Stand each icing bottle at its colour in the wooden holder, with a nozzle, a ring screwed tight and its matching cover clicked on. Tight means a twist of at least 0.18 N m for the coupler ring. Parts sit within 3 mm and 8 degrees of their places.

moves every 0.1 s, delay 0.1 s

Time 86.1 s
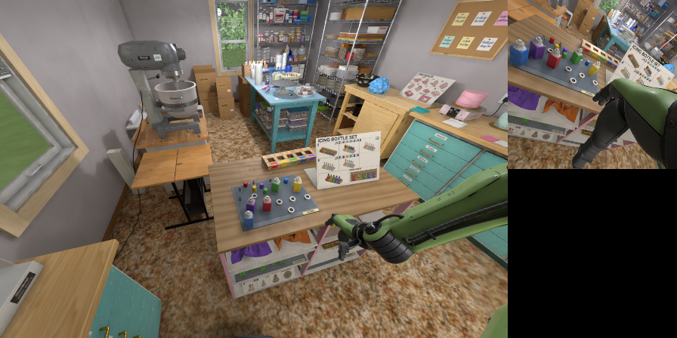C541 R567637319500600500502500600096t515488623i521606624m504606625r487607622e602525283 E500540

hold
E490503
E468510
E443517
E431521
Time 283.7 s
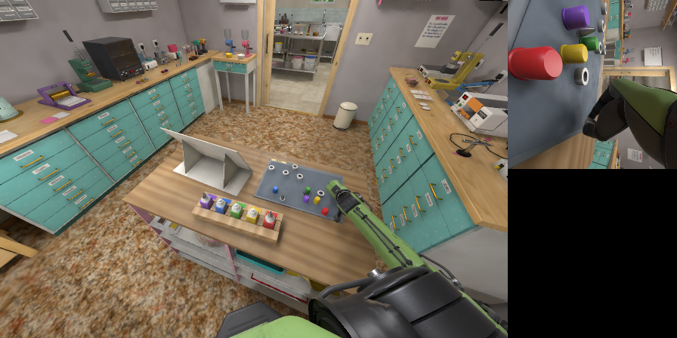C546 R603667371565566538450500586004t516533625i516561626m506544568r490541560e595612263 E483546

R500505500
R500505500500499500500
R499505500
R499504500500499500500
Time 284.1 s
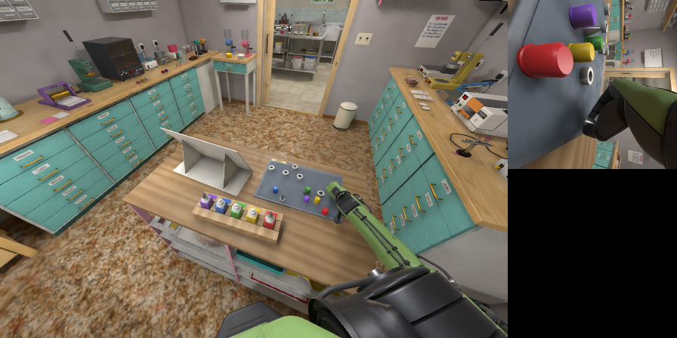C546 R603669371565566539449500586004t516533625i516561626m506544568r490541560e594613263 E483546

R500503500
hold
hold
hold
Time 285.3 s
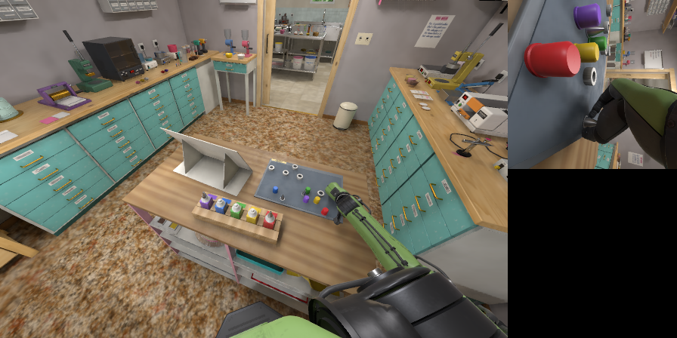C546 R603670371564566539448500585014t516527625i516567626m506544569r490541561e593614264 E483546

Rm500500502r500499504
Ri500501500m500500502
Rm500500502r500500502
Rm500500502
Rm500500502
hold
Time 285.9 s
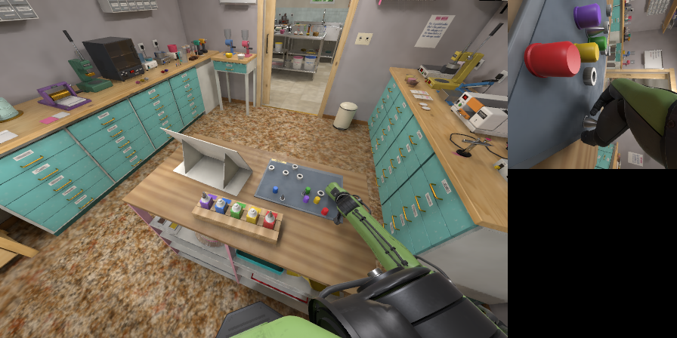C546 R603670371564566539448500585020t515522625i515571626m506543573r490540566e593614264 E483546

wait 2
R497492498t500502500i500498500
R493484496
R492478495500502501500
R493479496500505503500
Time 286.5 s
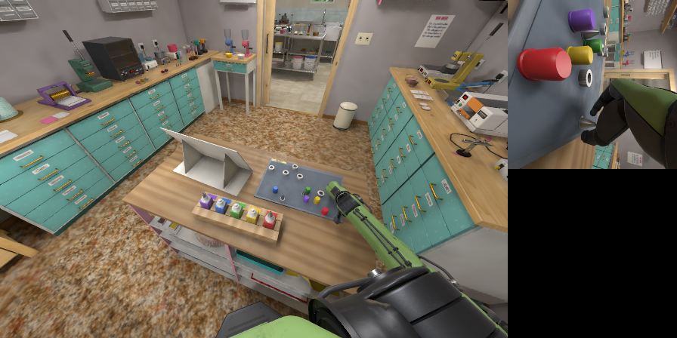C546 R602667371564566539448500585018t515524625i515570626m506543574r490540566e595612262 E483546

R496485499500510506500
R500492502500513509500
R501495503501514510500
R502496503501515510500
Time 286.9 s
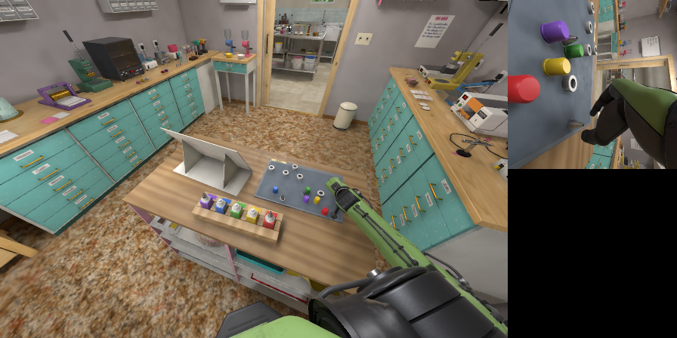C546 R600661370563571532460496591017t515524625i515570626m506543574r490540566e597610263 E483546

R502496502501515509500
R501496502501515509500
R501496502502515509500
R502496502502515509500
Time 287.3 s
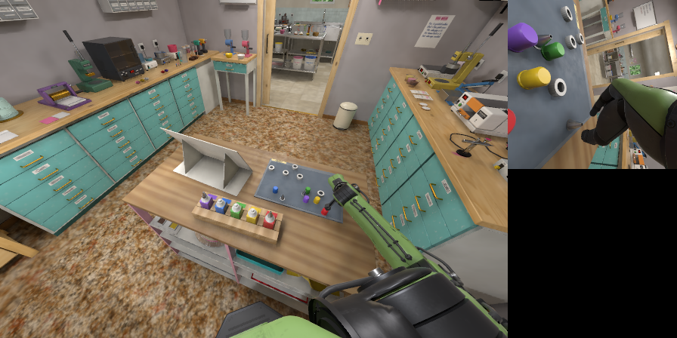C546 R601660370558579519481490598017t515524625i515570626m506543574r490540566e595611267 E483546

R503496502502515509500
R502497502502515509500
R502497501502515509500
R502497501502515508500
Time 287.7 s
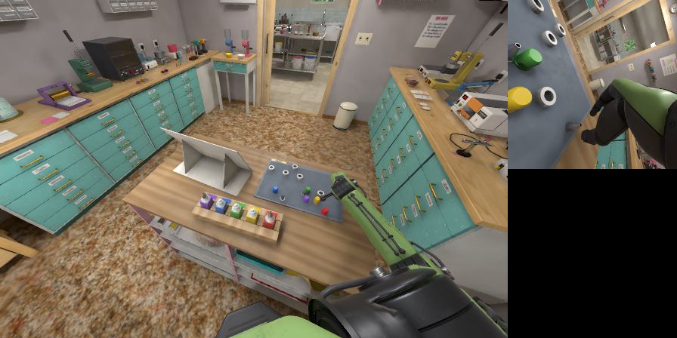C546 R601659371550586510505486599017t515524625i515570626m506543574r490540566e593612270 E483546

R502498501502515508500
R502498502502515508500
R503499501502515508500
R503499501503515508500
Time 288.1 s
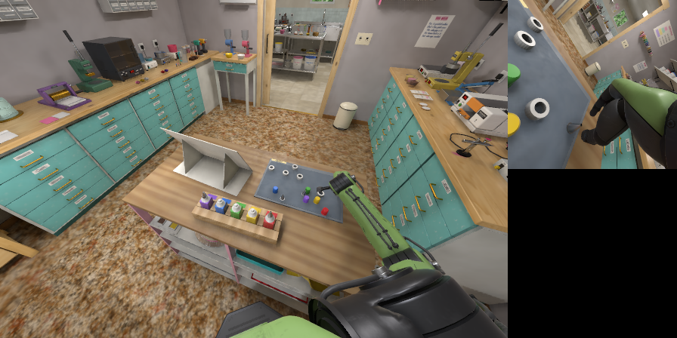C546 R602658371540591503529484595017t515524625i515570626m506543574r490540566e590613274 E483546

R503499501503516508500
R503499501502516508500
R502499501502516507500
R502500501503515507500
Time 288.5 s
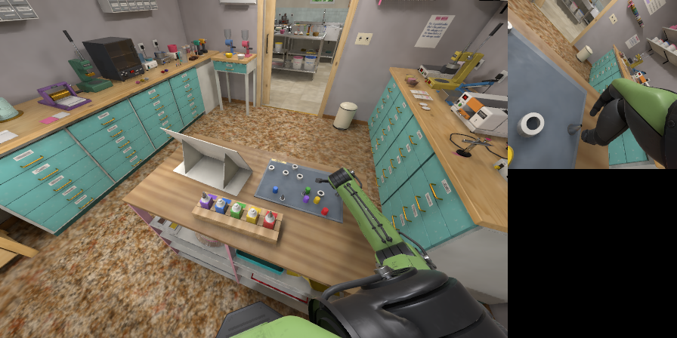C546 R603658371529596498552485584017t515524625i515570626m506543574r490540566e588613278 E483546

R502500501503515507500
R503501500502516507500
R503501500502516507500
R502501500503516506500
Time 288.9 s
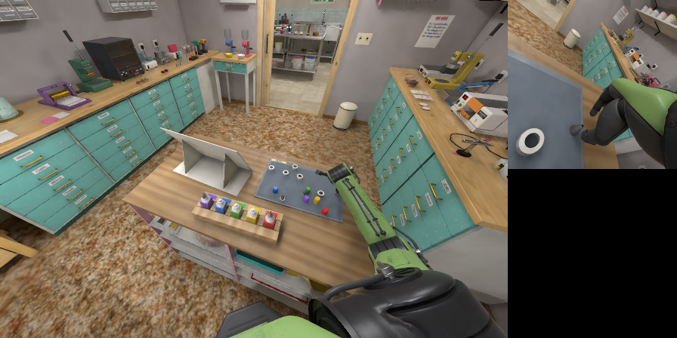C546 R603658372519598497571489570017t515524625i515570626m506543574r490540566e585613282 E483546

R502501500503516506500
R502501500502517506500
R502502500502517506500
R502502500503516505500
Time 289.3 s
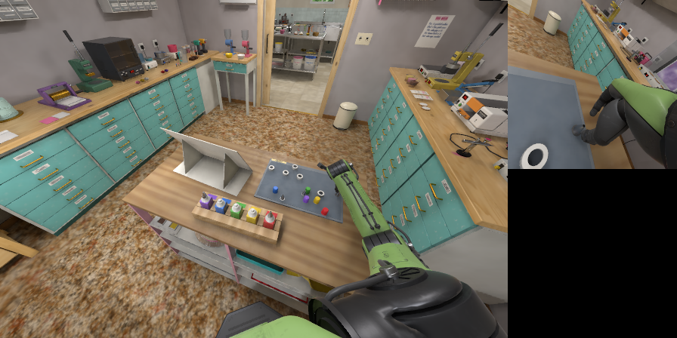C546 R604659372509600497586494550017t515524625i515570626m506543574r490540566e583613286 E483546

R502502499502516505500
R501501498502516504500
R500500499501510503500
hold
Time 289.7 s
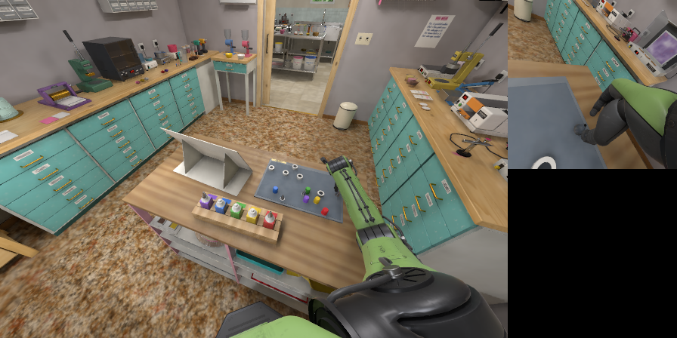C546 R604660372501600500596499528017t515524625i515570626m506543574r490540566e580612290 E483546

hold
R501508500500497500500
R501516501500494500500
R500519501500493500500
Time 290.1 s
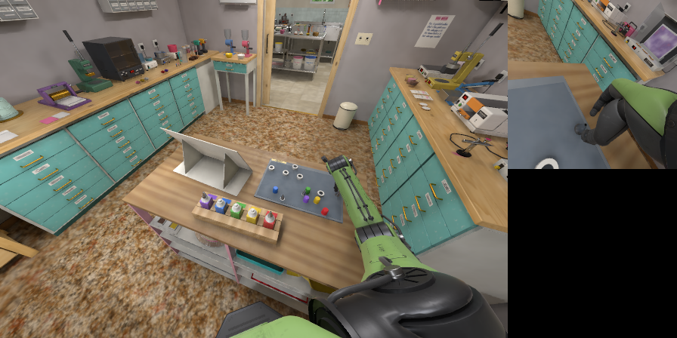C546 R604661372500600500597500526017t515524625i515570626m506543574r490540566e580612290 E483546

R500516500501494500500
R500513499501495500500
R500510499500496500500
R499506500500497500500
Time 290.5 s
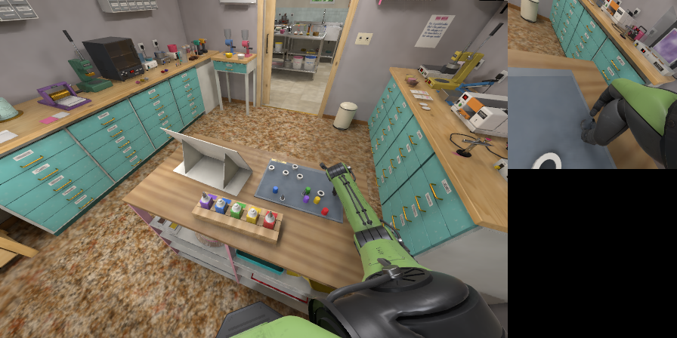C546 R604669372500600500594500535017t515524625i515570626m506543574r490540566e579613288 E483546

hold
hold
Rt500500499
Rt500506500i500494500
hold
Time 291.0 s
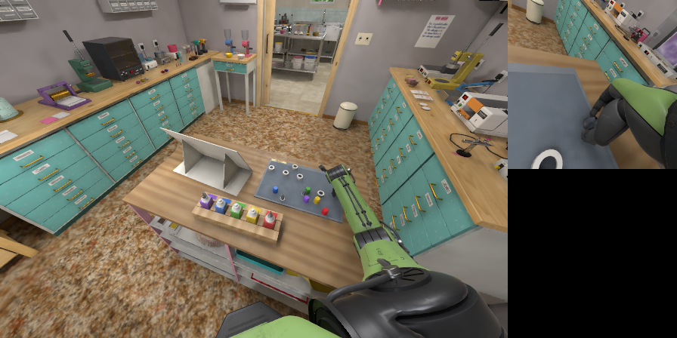C546 R604670372500600500593500537017t515525624i515570626m506543574r490540566e579614288 E483546

Rt500505500i500493500
Rt500505500i501493500
Rt500505500i501493500
Rt500505500i501492500
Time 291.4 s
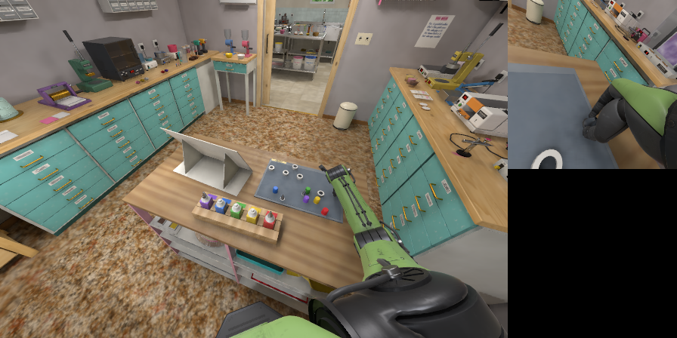C546 R604670372500600500593500537007t515531625i516562626m506544574r490540566e579614288 E483546

Rt500503499i500495499
Rt500506498i501492497m500500498r500500498
R500501500m500500497r500500497
Rt501510497i502491497m500500497
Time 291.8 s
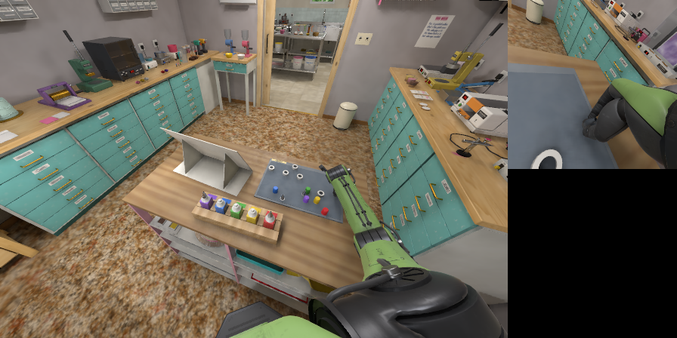C546 R604670372500600500593500537005t515532625i516559626m506544573r490540565e579614288 E483546

Rt500509498i501491498m500500497r500500497
hold
Rm500500497r500500497
R500499500500501500500
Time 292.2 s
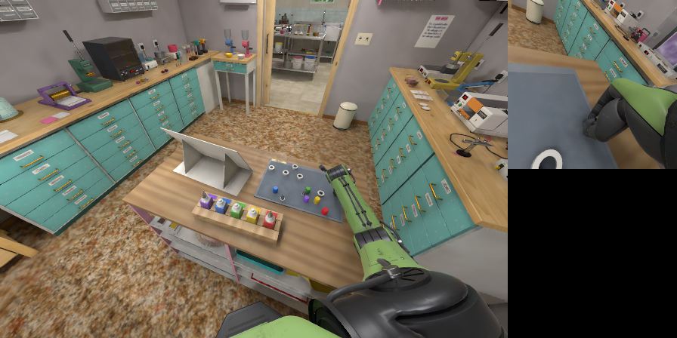C546 R604670372500600500593500537005t515532625i516559626m506544570r490540562e579614288 E483546

R500489500500504500500t501509498m500500497r500501498
R498477500500507500500
R488469500
R475468498500500500500
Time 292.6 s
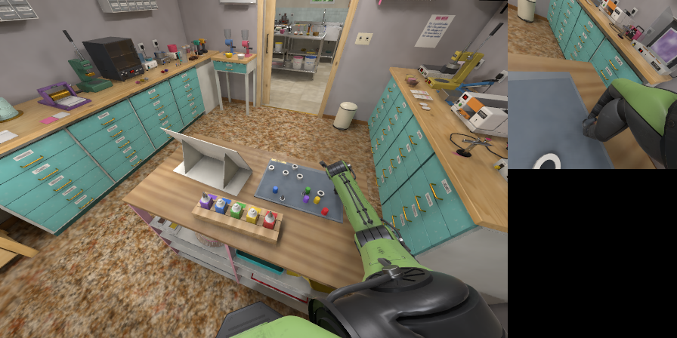C546 R603664372500600500595500531005t515532625i515559626m507544567r490541559e579613289 E483546

R461475496500490500500
R452484494499481500500
R447490492499477500500
R445491492500476501500
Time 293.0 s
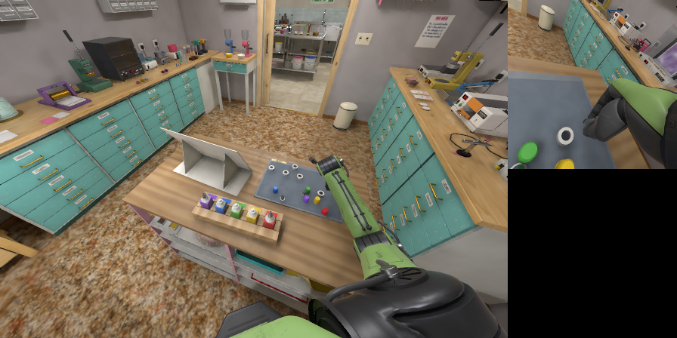C546 R586654370501600500588499547005t515532625i515559626m507544566r490541559e579615286 E483546

R445491491500475501500
R446490489499475500500
R446490487499475500500
R446490486500475500500
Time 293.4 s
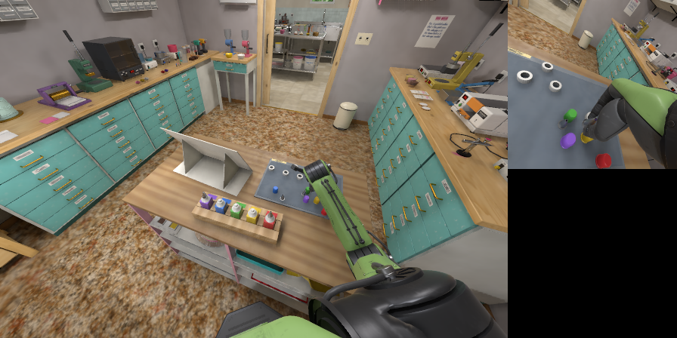C546 R564650366500600500566500576005t515532625i515559626m507544566r490541559e574621280 E483546

R446491485500475501500
R446491484500476501500
R447490482500476501500
R448490480500476500500
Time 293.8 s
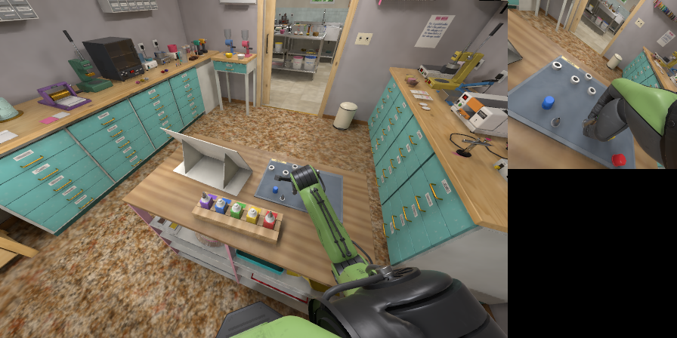C546 R542645360500600500535499594005t515532625i515559626m507544566r490541559e564628276 E483546

R449490478499476500500
R449490477499477500500
R449490476500476501500
R451492475500476501500
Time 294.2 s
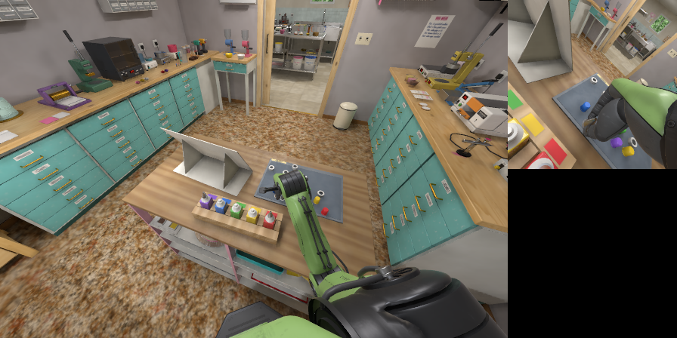C546 R521641351500600500500500600005t515532625i515559626m507544566r490541559e549633271 E483546

R454496475499477500500
R458499476499479500500
R466502480500482500500
R475503484500487500500
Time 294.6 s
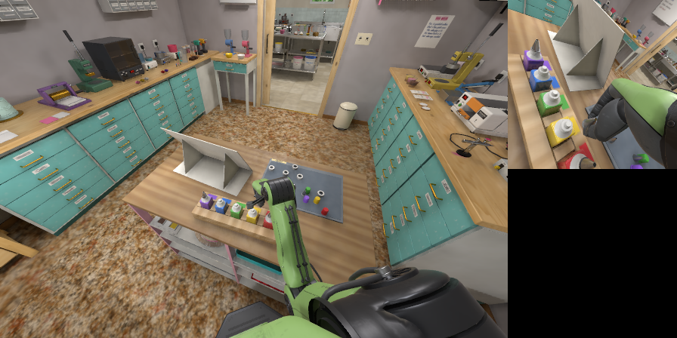C546 R503639341500600500468500595005t515532625i515559626m507544566r490541559e531635265 E483546

R486502491500493501500
R494501497
hold
hold
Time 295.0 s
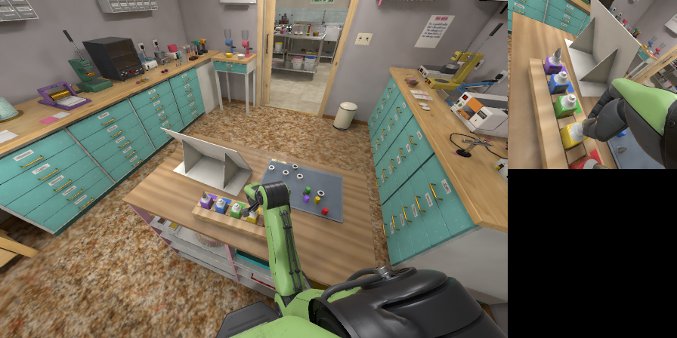C546 R498640338500600501459499591005t515532625i515559626m507544566r490541559e525636260 E483546

hold
R500502500
R500504500
R500505500
R500505499
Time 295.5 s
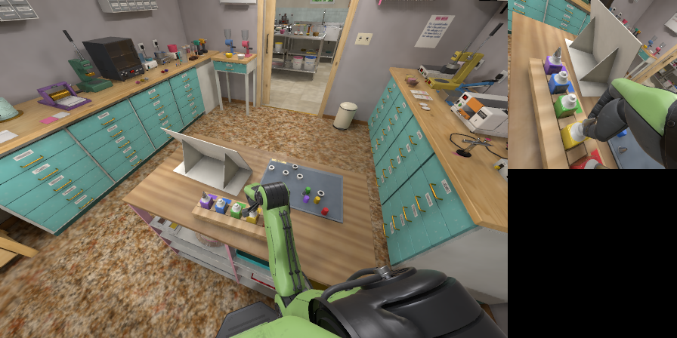C546 R498641338500600500460499591005t515532625i515559626m507544566r490541559e525636260 E483546

R500505499
R500505500
R500505500
R500505500
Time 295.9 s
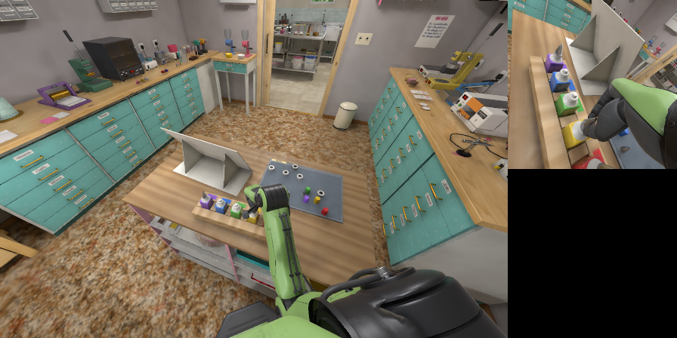C546 R498643338500600500460499591005t515532625i515559626m507544566r490541559e525636258 E483546

R500504500
R500504500
R500503500
hold
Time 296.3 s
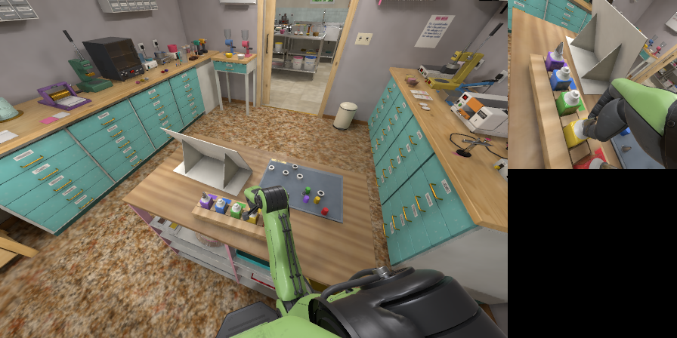C546 R498645338500600501460499591005t515532625i516559626m507544566r490541559e525636257 E483546

R500502500499500500500
hold
hold
R499501500t501507498i501494498
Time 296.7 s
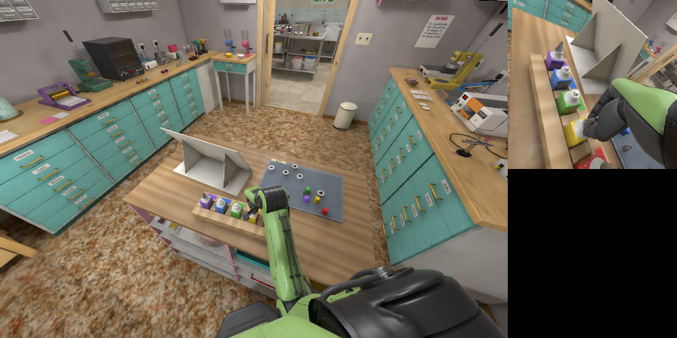C546 R498645338500600500460500592005t515532625i516559626m507544566r490541559e525636258 E483546

R499500500t500502499i500498499
Rt500499500i500501500
R500497501t500498500i500502500
R500484501t500497500i499503500
R502472502t500496500i499504500
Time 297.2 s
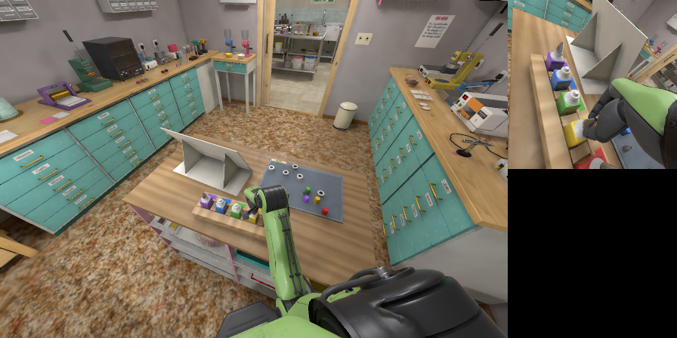C546 R498644338500600500460500592008t515530625i516561626m507544566r490541559e525636258 E483546

R511472509501506500500t500492499i499510499m500500502r500499503
R522480518502512500500t501496499i500508499m500501504r500499505
R531495525504516500500i500505499r500499505
R534511528505516500500t500501500m500501503r500500504
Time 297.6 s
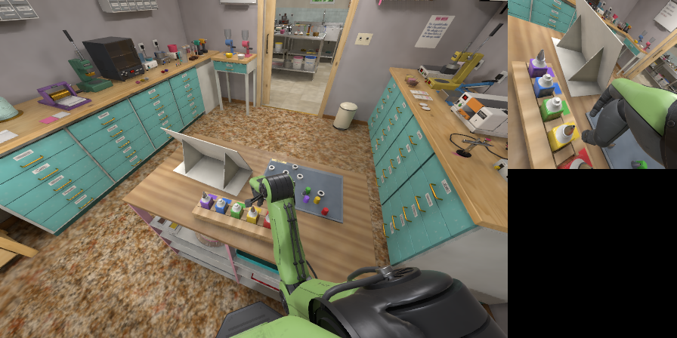C546 R504634343500600502470498595018t515524624i515569625m507544569r490540563e528635267 E483546

R535524529503516500500i500499500m500500502
R534530529500516499500m500500502
R534533529498516500500
R534534529497517500500m500500502
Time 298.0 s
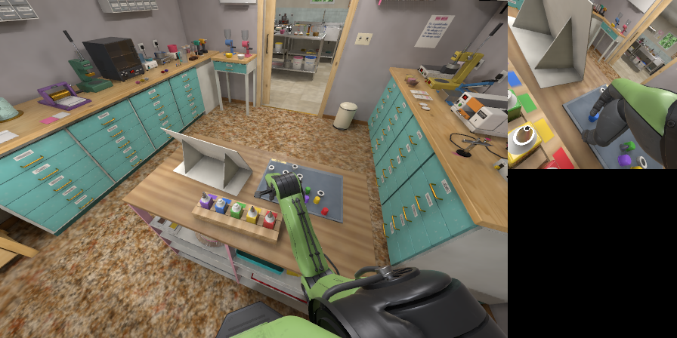C546 R518644355501600504493496600017t515525624i515569625m507545572r490540566e543634270 E483546

R533532527497516501500
R531528525498514501500
R525523520499510500500m499499501
R519517515500506500500
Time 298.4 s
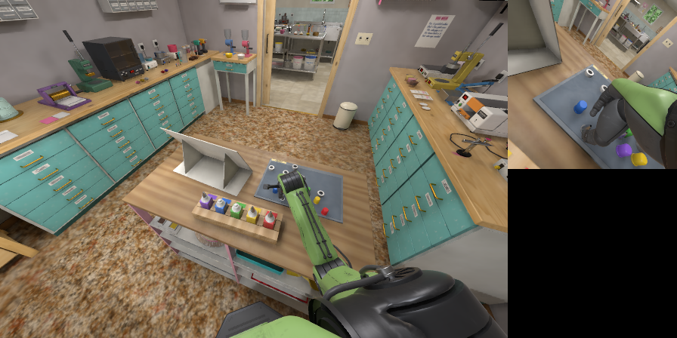C546 R531657366500600500515500599017t515525624i515569625m507544573r490540566e552631275 E483546

R511509508501503500500
hold
hold
hold
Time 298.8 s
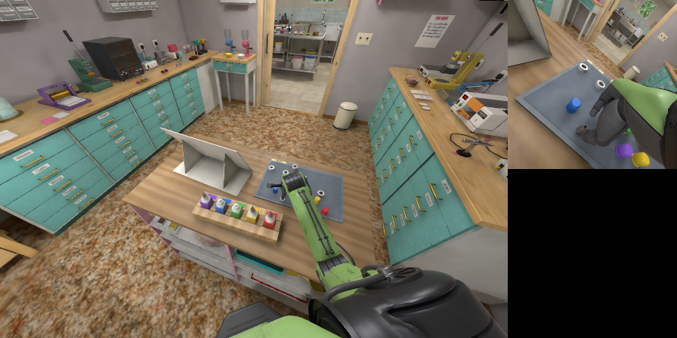C546 R535661368500600500519500598016t515525624i515569625m506543574r490540566e554630276 E483546

R500508499500499500500
R500516499500498500500
R499519499500498500500
R499516499500498500500
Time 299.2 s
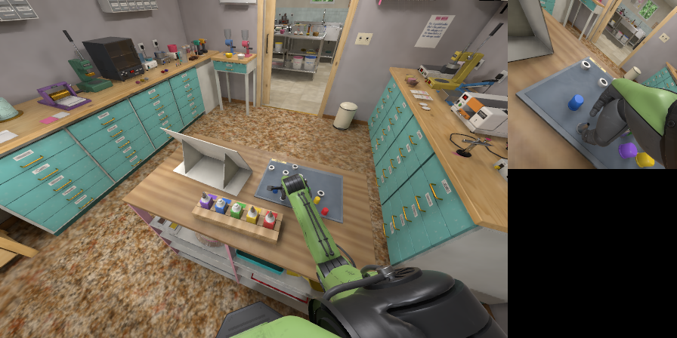C546 R535665368500600500518500598016t515525624i515569625m506543574r490540566e554631275 E483546

R500514499
R500510500500499500500
R500506500
hold
